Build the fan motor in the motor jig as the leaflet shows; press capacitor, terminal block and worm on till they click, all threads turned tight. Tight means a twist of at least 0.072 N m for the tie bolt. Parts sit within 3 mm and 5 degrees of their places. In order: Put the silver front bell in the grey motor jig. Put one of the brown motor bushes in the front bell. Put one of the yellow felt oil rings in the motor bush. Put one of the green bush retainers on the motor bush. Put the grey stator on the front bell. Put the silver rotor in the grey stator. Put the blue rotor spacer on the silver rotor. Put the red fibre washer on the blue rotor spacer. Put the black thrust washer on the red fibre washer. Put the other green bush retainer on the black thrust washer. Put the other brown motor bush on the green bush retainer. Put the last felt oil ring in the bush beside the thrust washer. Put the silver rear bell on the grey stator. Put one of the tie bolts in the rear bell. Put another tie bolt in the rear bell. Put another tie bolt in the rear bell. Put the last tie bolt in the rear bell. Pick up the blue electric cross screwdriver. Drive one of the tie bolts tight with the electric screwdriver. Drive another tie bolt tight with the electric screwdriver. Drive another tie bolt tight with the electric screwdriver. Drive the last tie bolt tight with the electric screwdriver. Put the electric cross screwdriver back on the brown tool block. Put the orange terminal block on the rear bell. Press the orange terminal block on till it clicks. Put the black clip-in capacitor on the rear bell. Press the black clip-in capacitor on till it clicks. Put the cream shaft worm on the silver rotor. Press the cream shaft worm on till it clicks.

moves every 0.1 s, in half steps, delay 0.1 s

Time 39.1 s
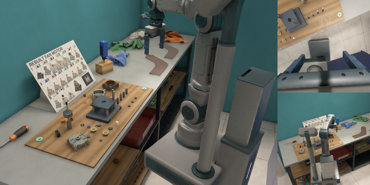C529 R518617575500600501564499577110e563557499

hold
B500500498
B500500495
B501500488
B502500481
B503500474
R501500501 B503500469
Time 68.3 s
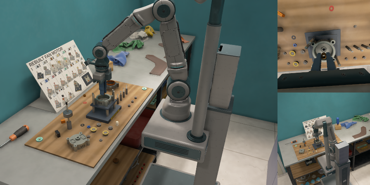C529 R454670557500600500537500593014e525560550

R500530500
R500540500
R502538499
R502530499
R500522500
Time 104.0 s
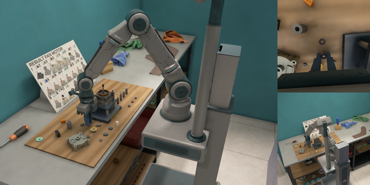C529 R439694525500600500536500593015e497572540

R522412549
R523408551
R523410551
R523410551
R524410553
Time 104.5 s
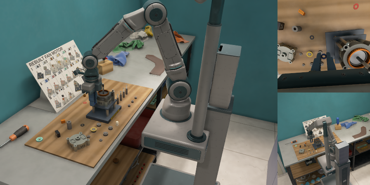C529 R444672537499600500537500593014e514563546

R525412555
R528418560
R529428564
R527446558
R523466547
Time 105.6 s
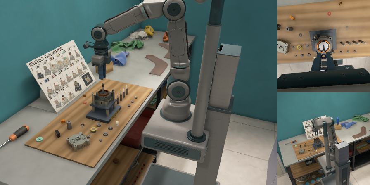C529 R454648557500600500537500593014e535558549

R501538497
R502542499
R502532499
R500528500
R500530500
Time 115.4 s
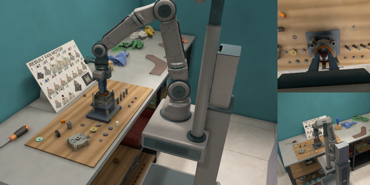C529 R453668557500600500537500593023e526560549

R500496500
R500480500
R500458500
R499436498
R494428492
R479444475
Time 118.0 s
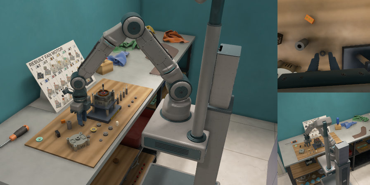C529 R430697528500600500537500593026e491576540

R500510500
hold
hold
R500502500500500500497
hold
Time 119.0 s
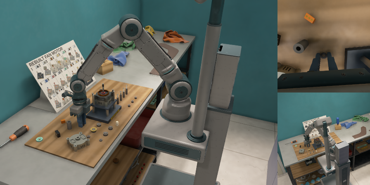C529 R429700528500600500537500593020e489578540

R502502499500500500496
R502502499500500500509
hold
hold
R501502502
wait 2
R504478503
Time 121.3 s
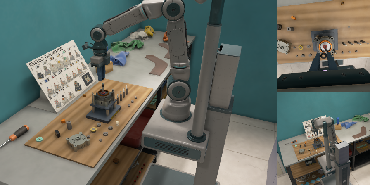C529 R453648556500600500537500593020e534558549

hold
R500500500
hold
R500510500
R498528501
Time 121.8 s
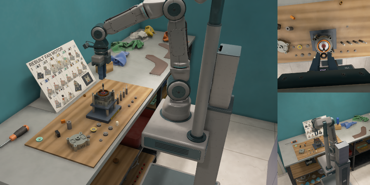C529 R454648557500600500537500593020e535558549

R499538503
R501536502
R500528500
R500526500
R500528500
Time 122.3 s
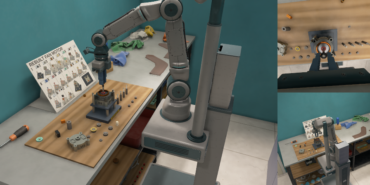C529 R454656557500600500537500593020e532558549

R500534500
R500538500
R499540498
R500534500
R502526499
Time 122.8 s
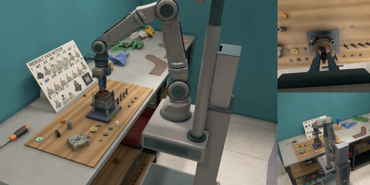C529 R453665557500600500537500593020e528559549

R500516500
hold
R500502500
hold
hold
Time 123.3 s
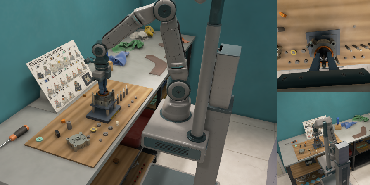C529 R453668557500600500537500593020e526560550

hold
R500500500500500500510
R500500500500500500504
R500496500
R500478500
R500458500
R496436497
R489428492
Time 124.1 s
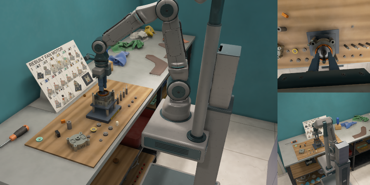C529 R453660557500600500537500593024e530559549

R470442477
R453470459500500500507
R433506442
R421530432500500500506
R418548429
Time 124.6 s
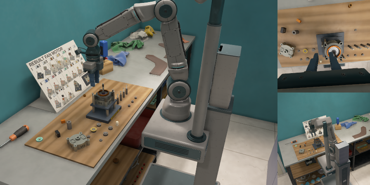C529 R443654548500600500537500593037e526560548

R418554429500500500507
R420558433
R421560432
R421560432
R420558430
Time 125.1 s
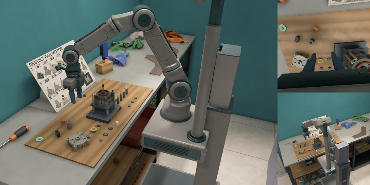C529 R423668530501600500537500593044e502569544

R419558431
R420560433
R420560433
R420560433
R420558433
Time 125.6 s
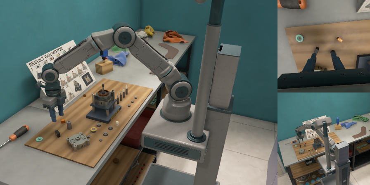C529 R403682513501600500537500593044e481585535

R422558434
R434548444
R449538456
R470520477
hold
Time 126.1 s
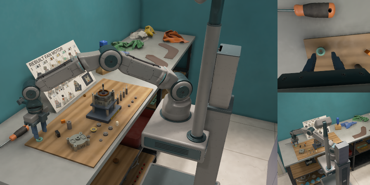C529 R387694498501600500537500593044e467608526

hold
hold
hold
R496512497
R497524495
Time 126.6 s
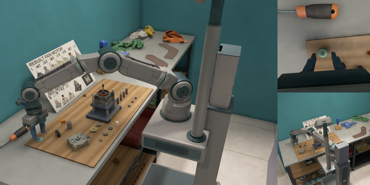C529 R386695498500600500537500593044e466610525

R497528495
R499516498
hold
hold
R500500500500500500482
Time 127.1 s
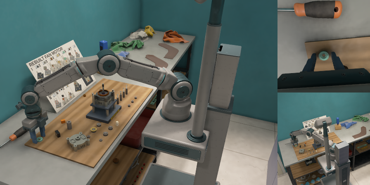C529 R386699497500600500537500593044e465613524

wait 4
R500500500500500500495
hold
hold
R508480507
R519458515
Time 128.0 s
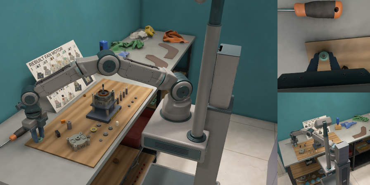C529 R386699497500600500537500593029e465613524

R538444535
R556446550
R572446563
R578442566
R579440568
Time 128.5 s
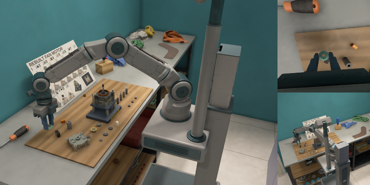C529 R398686508499600500537501593029e474595530

R579440568
R579440568
R580442570
R580442570
R580442570
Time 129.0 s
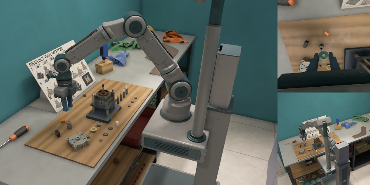C529 R418672525499600500537501593029e493575540

R579440568
R579440568
R579440568
R578442571
R578442571
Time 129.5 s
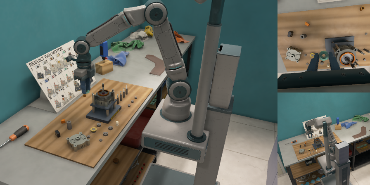C529 R437657542499600500537500593028e515563547

R576442567
R566450556
R548462543
R526480525
hold
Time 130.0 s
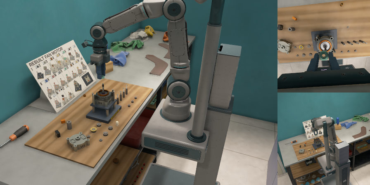C529 R454645557500600500537500593028e536558549

hold
hold
hold
R500518500
R500538500
R501548502
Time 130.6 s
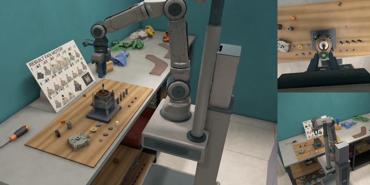C529 R454647557500600500537500593028e535558549

R500542500
R500534500
R500528500
R500532500
R500538500
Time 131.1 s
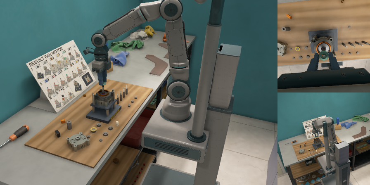C529 R454657557500600500537500593028e531558549

R500544500
R500542500
R500536500
R502526499
hold
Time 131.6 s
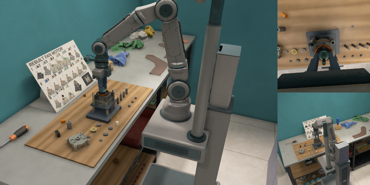C529 R453666557500600500537500593028e527559550

R500504500
hold
hold
hold
R500500500500500500510
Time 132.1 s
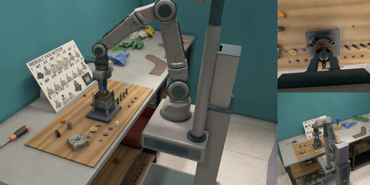C529 R454667557500600500537500593028e526559550

R500500500500500500509
hold
hold
R500490500
R500470500
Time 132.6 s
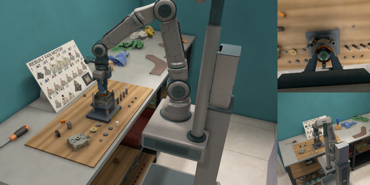C529 R454667557500600500537500593037e526559550

R500448500
R498434501
R492438511
R479456529
R465490546500500500497
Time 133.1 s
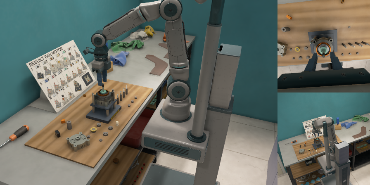C529 R453654558500600500537500593037e532558549

R453528559
R448556566500500500496
R446572572
R445576572
R445576572
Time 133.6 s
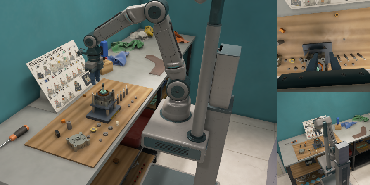C529 R441664573501600500537500593032e517562554

R444576571
R445576570
R444576571501500502497
R446574572
R450568565
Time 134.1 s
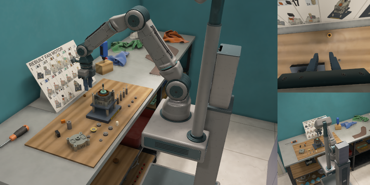C529 R427683591501600500537500593029e496574564

R459556552
R472536534
R487516515
hold
hold
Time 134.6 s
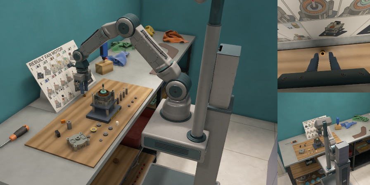C529 R419693601501600500537500593029e485585571

hold
R499514498
R499528494
R499532494
R501520497
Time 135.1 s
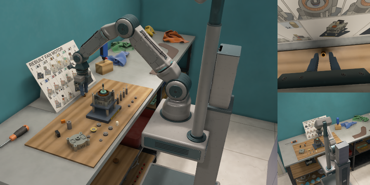C529 R419697600500600500537500593029e484586571

hold
hold
R500500500
R500500500500500500483
hold
hold
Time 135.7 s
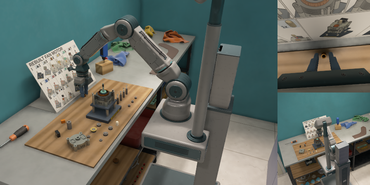C529 R419698600500600500537500593027e483587572

R500500500500500500495
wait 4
R504478496
R511456486
R525438470
R537436453
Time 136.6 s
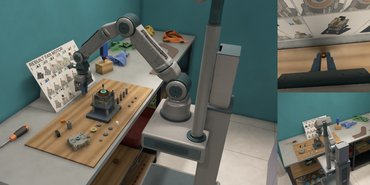C529 R420693598500600500537500593015e486584571

R547432441
R549428437
R551426437
R551426437
R553426436
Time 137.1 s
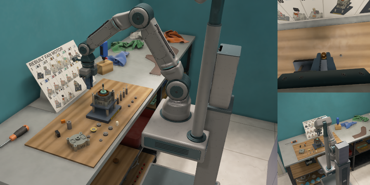C529 R434674582500600501537500593015e505568559

R551426437
R551426437
R551426437
R552428434
R551432437
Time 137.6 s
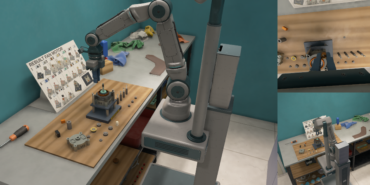C529 R445657568500600501537500593015e521561553

R544446445
R533460459
R517480476
R506492490
hold
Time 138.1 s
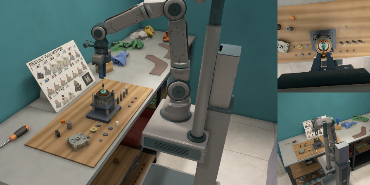C529 R454647557500600500537500593015e536558549

hold
R500518500
R499536503
R499540503
R501530502
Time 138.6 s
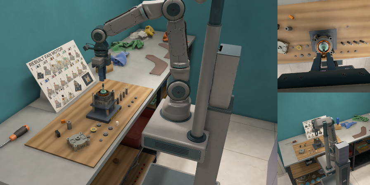C529 R454652557500600500537500593015e533558549

R502524499
R500526500
R500532500
R500536500
R502540499
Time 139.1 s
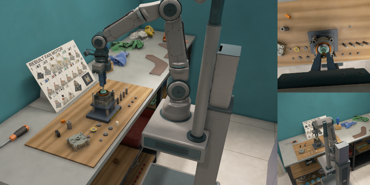C529 R454658557500600500537500593015e531558549

R499538498
R500532500
R500522500
R500510500
hold
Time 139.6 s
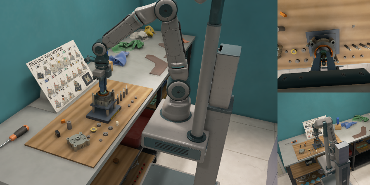C529 R454666557500600500537500593015e527559550

R500502500
hold
hold
hold
R500502500500500500510
R500502500500500500508
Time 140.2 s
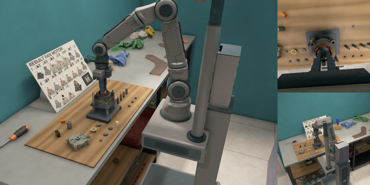C529 R454666557500600500537500593015e527559550

hold
hold
R500490500
R500470500
R499448498
